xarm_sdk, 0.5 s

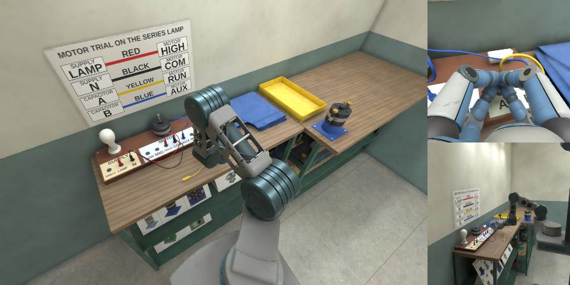R 682 -143 73, 94 -13 -31, -32 -67 -67, 3, tips 0 -8 155, 8 0 154, 0 14 157, -12 0 157. Base. Camera 11 129 749, 60 -29 -74, -44 -90 0
arm.set_servo_cartesian([681.8, -143.0, 73.3, -115.2, -42.3, -80.5])
arm.set_gripper_position(14)
arm.move_thumb(0.0, -8.1, 154.7)
arm.move_index(8.0, 0.0, 153.7)
arm.move_middle(0.0, 13.6, 157.0)
arm.move_ring(-12.4, 0.0, 157.3)
base.move(0.0, 0.0, 0.0)

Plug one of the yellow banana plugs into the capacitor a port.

arm.set_servo_cartesian([685.6, -144.1, 65.9, -115.7, -42.0, -80.1])
arm.set_gripper_position(0)
arm.move_thumb(0.0, 2.7, 148.4)
arm.move_index(-7.9, 0.0, 143.2)
arm.move_middle(0.0, -9.7, 142.5)
arm.move_ring(12.1, 0.0, 141.8)
